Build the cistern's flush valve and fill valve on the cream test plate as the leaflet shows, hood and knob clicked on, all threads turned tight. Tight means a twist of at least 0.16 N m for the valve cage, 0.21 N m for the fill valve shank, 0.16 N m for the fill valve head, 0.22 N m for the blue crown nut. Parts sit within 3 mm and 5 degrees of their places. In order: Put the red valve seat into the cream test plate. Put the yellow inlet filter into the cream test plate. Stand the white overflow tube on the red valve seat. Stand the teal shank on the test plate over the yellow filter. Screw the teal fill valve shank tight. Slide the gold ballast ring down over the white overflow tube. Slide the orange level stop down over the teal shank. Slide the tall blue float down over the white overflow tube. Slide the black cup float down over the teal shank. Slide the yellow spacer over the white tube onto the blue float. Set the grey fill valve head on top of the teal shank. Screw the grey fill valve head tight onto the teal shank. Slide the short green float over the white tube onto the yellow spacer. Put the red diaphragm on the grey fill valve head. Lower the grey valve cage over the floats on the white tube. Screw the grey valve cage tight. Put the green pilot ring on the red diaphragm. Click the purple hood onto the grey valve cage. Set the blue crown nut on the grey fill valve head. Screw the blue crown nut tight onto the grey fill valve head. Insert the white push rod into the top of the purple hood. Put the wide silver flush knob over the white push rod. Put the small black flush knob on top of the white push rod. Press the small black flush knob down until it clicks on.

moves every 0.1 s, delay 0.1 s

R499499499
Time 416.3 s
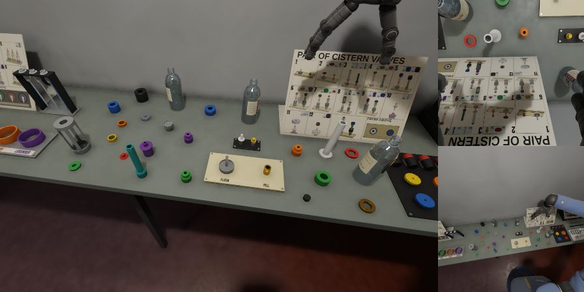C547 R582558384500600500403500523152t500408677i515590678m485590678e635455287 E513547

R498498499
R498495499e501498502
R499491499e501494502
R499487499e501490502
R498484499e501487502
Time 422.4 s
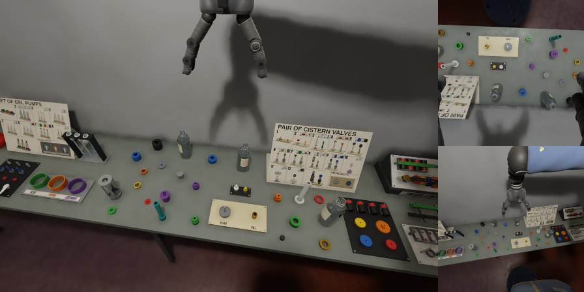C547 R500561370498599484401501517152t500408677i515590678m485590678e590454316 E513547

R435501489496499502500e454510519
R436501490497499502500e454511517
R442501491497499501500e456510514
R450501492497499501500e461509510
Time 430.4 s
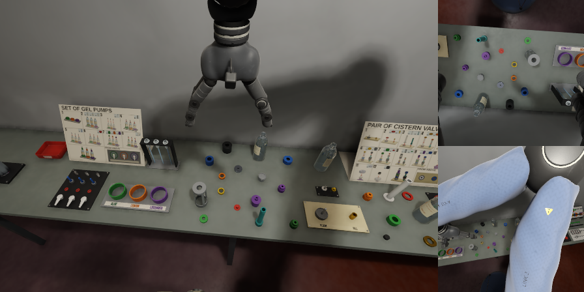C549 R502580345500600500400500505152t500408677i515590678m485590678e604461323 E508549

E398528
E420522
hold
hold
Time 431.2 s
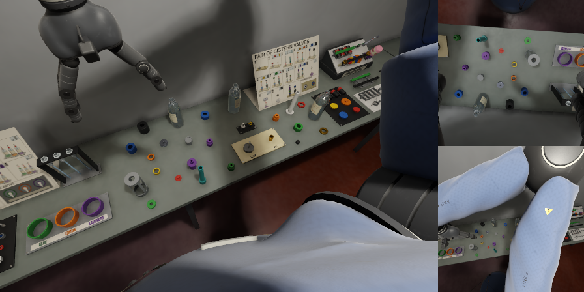C557 R447578332500600500410500456152t500408677i515590678m485590678e547458363 E479557

hold
hold
hold
hold
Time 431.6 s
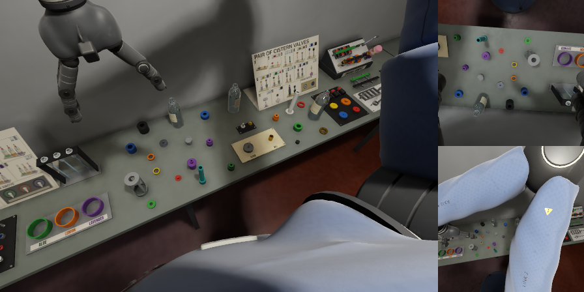C557 R447578332500600500410500456152t500408677i515590678m485590678e547458363 E479557

hold
hold
hold
hold
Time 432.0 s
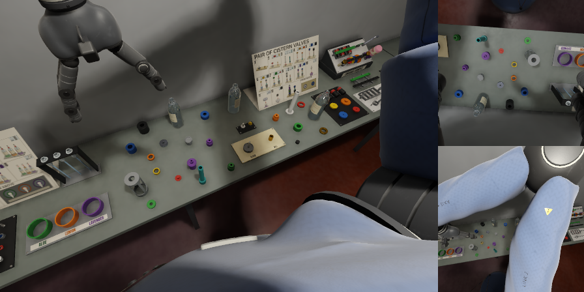C557 R447578332500600500410500456152t500408677i515590678m485590678e547458363 E479557

hold
hold
R504502502t500507500i500494500m500494500
R511506507500499500500t500512500i500488500m500488500
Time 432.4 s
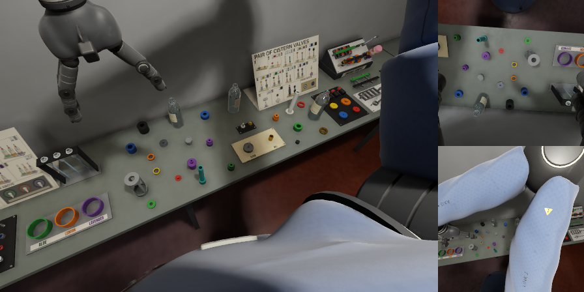C557 R447578332500600500410500456152t500408677i515590678m485590678e547458363 E479557

R522511515500497500500t500511500i500489500m500489500
R531517522500496500500t500509499i500490499m500490499e533513511
R539521528500496500500t500507500i500489500m500489500e541516511
R544524531500495500500t500506500i500489500m500489500e546520511
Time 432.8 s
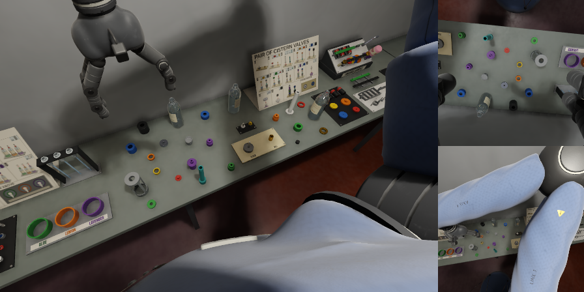C557 R456583340500600500412500453132t500422677i515576678m485576678e557462367 E479557

R545525533501495500500t500506500i500488500m500488500e547523510
R544524533501495500500t500507500i500489500m500489500e545523507
R544524533501495499500t500507500i500489500m500489500e547524506
R545525533501495499500t500508500i500488500m500488500e547525504
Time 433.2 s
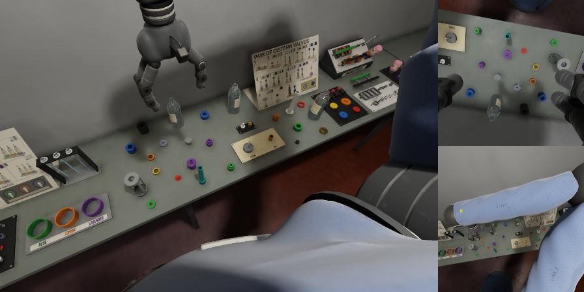C557 R475594355499600500416499446109t500430677i515562678m485562678e577471370 E479557

R545525533501495499500t500508500i500488500m500488500e547526502
R545525534501495500500t500509500i500488495m500488495e547525499
R545525533501495500500t500509500i500488489m500488489
R546524533501496499500t500509500i500487483m500487483
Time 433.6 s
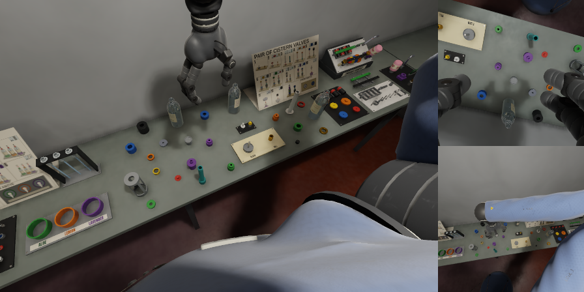C557 R496606370499600499420499440084t500440677i515547677m485547677e598482371 E479557

R546525534501496499500t500509499i500496492m500496492e541527494
R544524534501495500500t500511492i500497493m500497493e539523491
R544524534501495500500t500512487
R544524534502495499500t500512484
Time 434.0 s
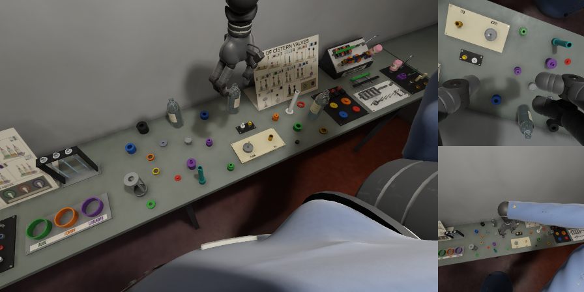C557 R516618386499600499425499434061t500453675i515536663m485536663e616493368 E479557

R545525535502495499500t500512494i500495498m500495498e531524491
R545524534501495499500t500498501i500500499m500500499e529521490
R545524534501495499500t500499498i500501500m500501500e526522491
R545524535501495499500t500503498i500497499m500497499e524520491
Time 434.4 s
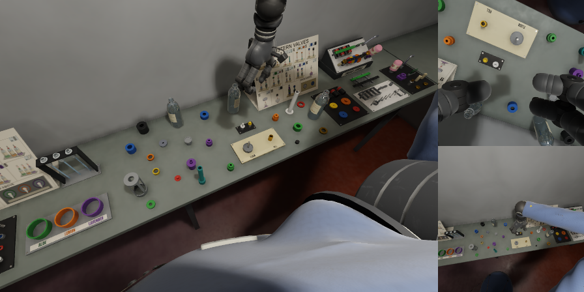C557 R536629401500600499430499428044t500466663i515532659m485532659e629504364 E479557

R545523535502495500500t500513496i500490497m500490497e519520492
R545524535502495500500t500500498i500501501m500501501e517519493
R545524535501495499500e513518496
R545524535501495499500e509517498
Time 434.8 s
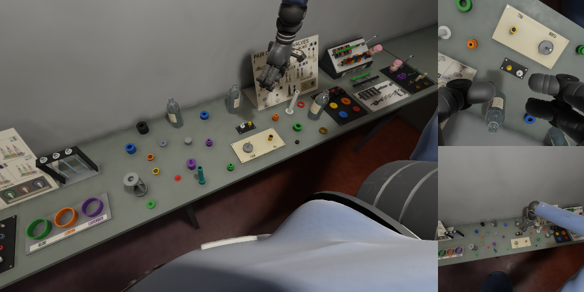C557 R556641417499600499436499423034t500471659i515528658m485528658e638512361 E479557

R545524535502496500500e507516499
R545524535502495500500e504514501
R545523535502495499500e500514504
R545523536502495499500e497513506
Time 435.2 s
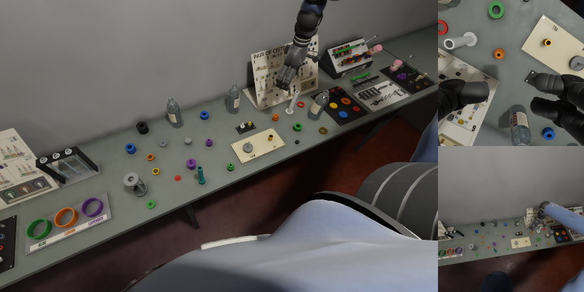C557 R576653432499600499442499418046t500465659i515533660m485533660e642518360 E479557

R545523536502495500500e494514509
R545523536501495500500e490515512
R545524535501495499500e486517515
R543525535502495499500e483518517
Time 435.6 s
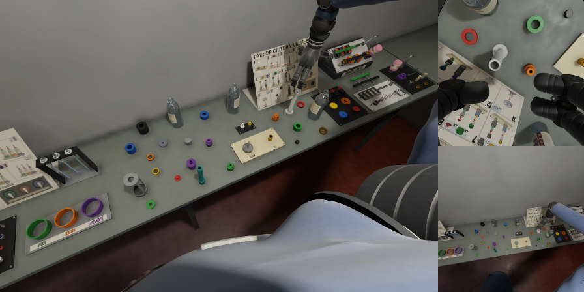C557 R597665448499600499449498414046t500465659i515534660m485534660e640523363 E479557

R537529530502496499500
R532536525502497499500
R522545518502498500500
R512551512502498500500
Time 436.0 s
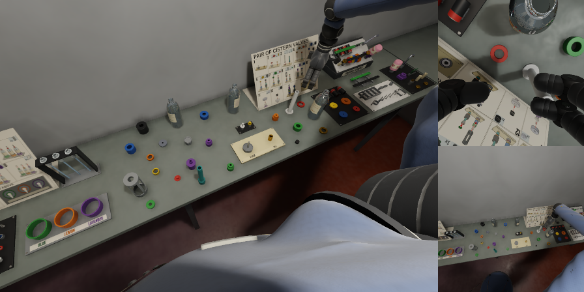C557 R614679461500600499454499411046t500465659i515534660m485534660e633532369 E479557

R504551506
R500545502
R497532500
R497518499e493524503
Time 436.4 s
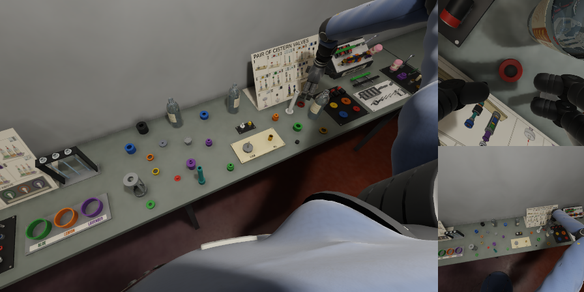C557 R619702465500600499456499410046t500465659i515534660m485534660e626547375 E479557

R497507499e496518502
hold
hold
hold
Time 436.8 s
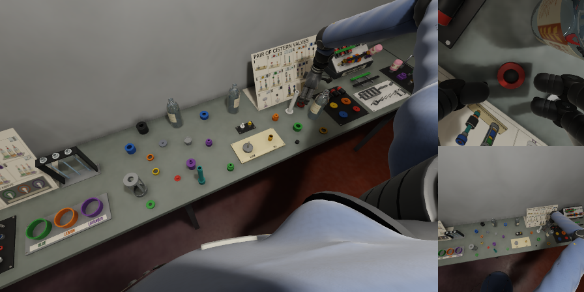C557 R618707465500600500456500410046t500465659i515534660m485534660e626552375 E479557

hold
hold
hold
R498497499
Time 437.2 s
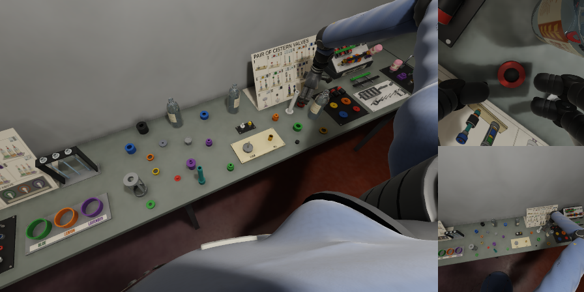C557 R618707465500600500456500410046t500465659i515534660m485534660e626552375 E479557

hold
hold
hold
R500502499
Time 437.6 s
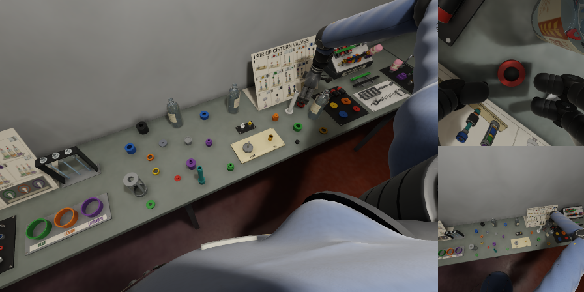C557 R618707465500600500456500410046t500465659i515534660m485534660e625552375 E479557

R499507499e493517503
R498514498e493525504
R498520498e491530504
R499521499e491533503
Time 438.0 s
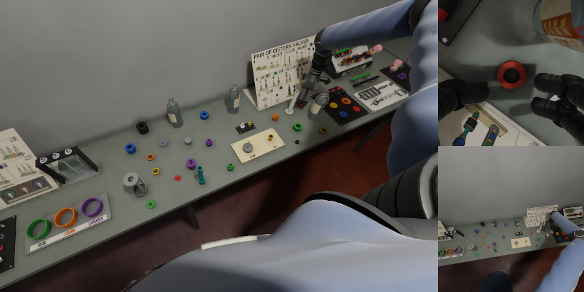C557 R618711466500600500456500410046t500465659i515534660m485534660e625556376 E479557

R499519498e492531502
R499514498e492525502
R499509498e492521503
R499505498e493518502
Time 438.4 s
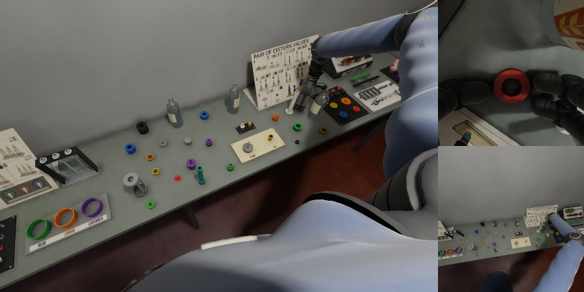C557 R617720465500600500456500410046t500465659i515534660m485534660e623566375 E479557

R499502499e493514502
Re493511502
Rm500501500
Rt500499500i500501501
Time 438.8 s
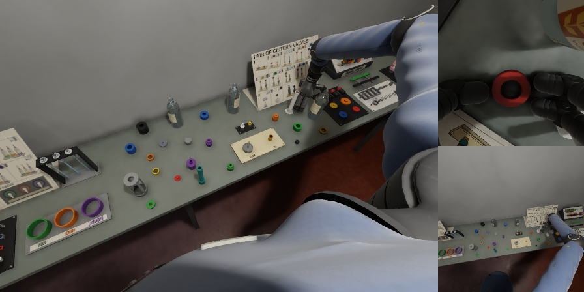C557 R617721466500600500456500410046t500465659i515533660m485533660e624569375 E479557

hold
Rt500503500i500497501m500497501
R500497499i500496501m500496501
R500494498i500496501m500496501e499505500
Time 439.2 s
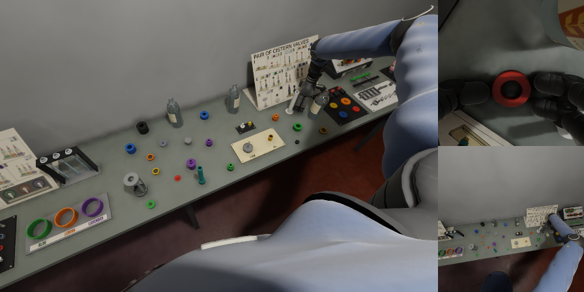C557 R618722466500600500456500410046t500465658i515533659m485533659e624569375 E479557

R500494498t500505500i500495500m500495500e499507500
Rt500505500i500495500m500495500
Ri500495500m500495500
Rt500503500i500495500m500495500
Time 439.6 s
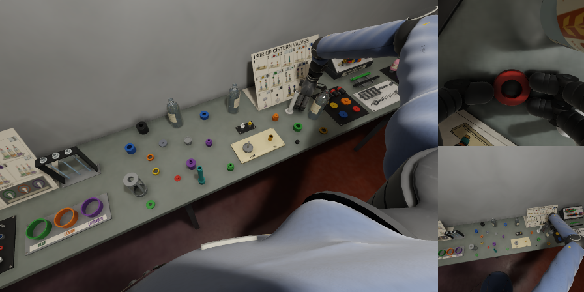C557 R618720465500600500456500410034t500471659i515527660m485527660e625569374 E479557

Rt500499500i500499500m500499500
Rt500501499i500498499m500498499
Rt500503498i500497498m500498498
hold
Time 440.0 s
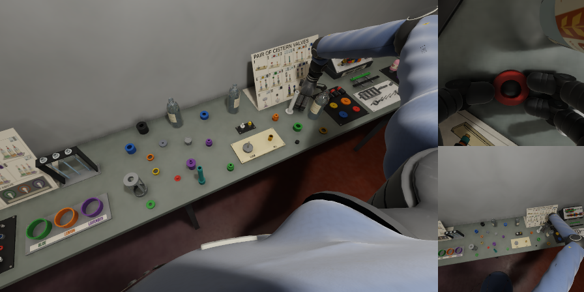C557 R618720465500600500456500410033t500471659i515526661m485525661e625569374 E479557

Rt500505498i500496498m500496498
Rm500496499
R499496499
R499494499t500504498
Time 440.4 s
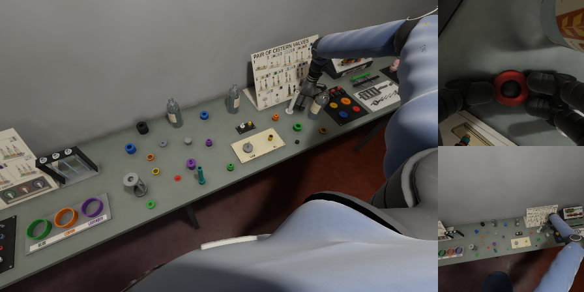C557 R618720465500600500456500410033t500471659i515526660m485525660e625569374 E479557

R499490498e498506501
R500485498e500502500
R500480498
R499477498
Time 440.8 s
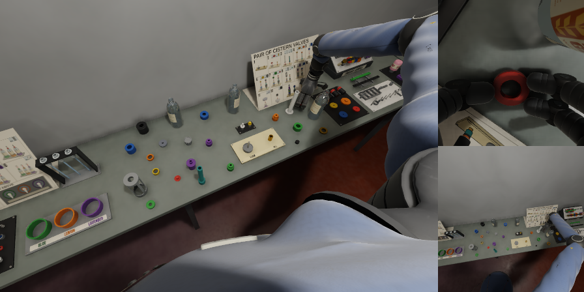C557 R618717465500600500456500410032t500471659i515526660m485525660e627568372 E479557

R500480498
R499486499
hold
R499497498
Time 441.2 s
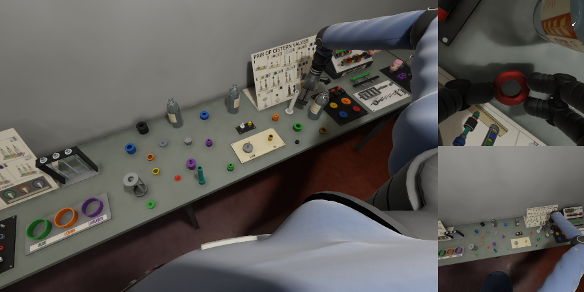C557 R617709466500600501456501410033t500471659i515526660m485525660e630563372 E479557

hold
hold
hold
hold
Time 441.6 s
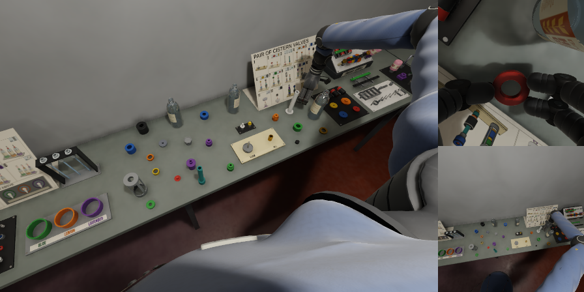C557 R617709465500600500456500410033t500471659i515526660m485525660e630563371 E479557

R500492498
R499484498
R499471498
R498460497
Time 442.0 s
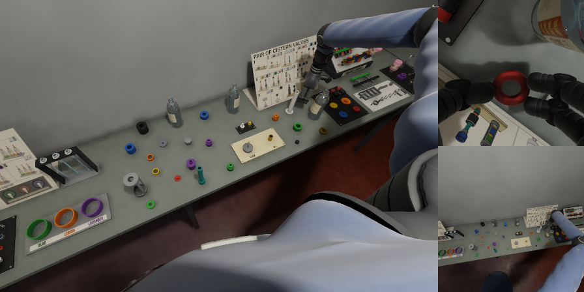C557 R617706465500600500456500410032t500471659i515526660m485525660e632562371 E479557

R497451496500501500500
R493447493499502500500e507477495
R487452487499504500500e509479495
R479459481499506500500
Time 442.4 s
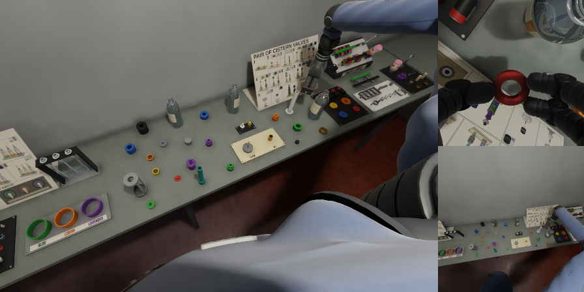C557 R616687464500600501455501411032t500471659i515526660m485525660e638551366 E479557

R471471472499509500500
R464481466499511500500
R460492462499511500500
R458499462499512500500
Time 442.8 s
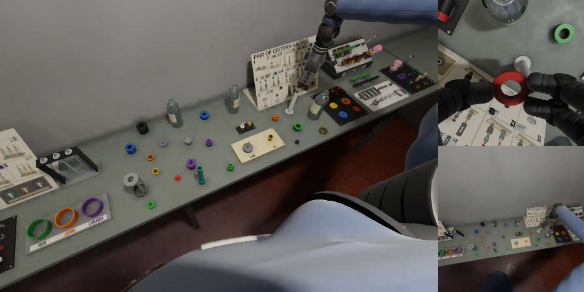C557 R604674453500600501444501417032t500471659i515526660m485525660e646546360 E479557

R457505461499513500500
R458509460500512501500
R458511460500512501500e499502501
R459512461499512501500
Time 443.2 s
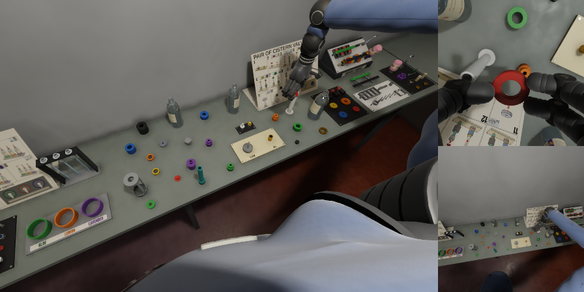C557 R586676437501600502430502429032t500471659i515526660m485525660e649549357 E479557

R458512461499512501500
R459512461500512501500
R459512461500512501500e489508510
R460512462499512501500e486508512
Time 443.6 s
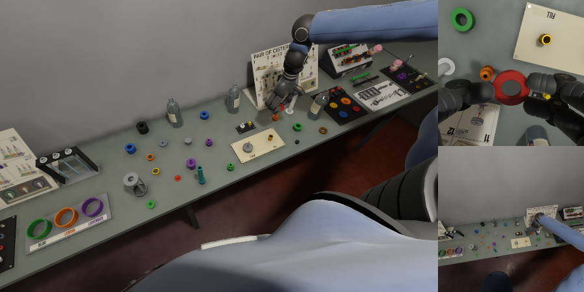C557 R569681420501600502418502443032t500471659i515526660m485525660e647550360 E479557

R459512462499512500500e485510513
R459512461500512500500e483510514
R460513462500511501500e481512514
R462514464500511501500e480514514
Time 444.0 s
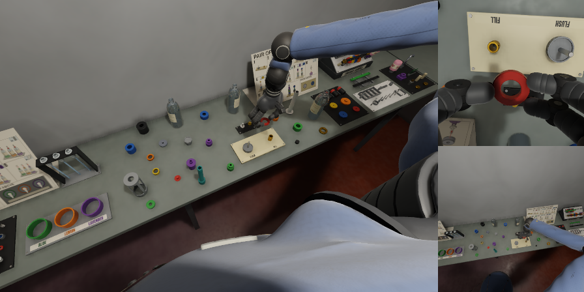C557 R551687404501600502408502460032t500471659i515526660m485525660e639554366 E479557

R467515469500510500500e481513514
R474516475500508500500e482513512
R483515483e489512507
R491510490500502501500e495509502
